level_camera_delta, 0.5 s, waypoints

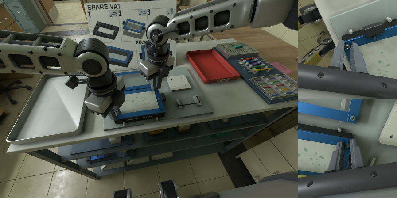R 28 347 353, 0 100 0, 82 0 57, 14. L -112 347 222, 0 100 -1, 36 0 93, 14. Base. Head -10 50. Camera 411, 0 77 64, 100 0 0

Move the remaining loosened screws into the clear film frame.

R500500500500638499500 L500500500500638500500 B500500500
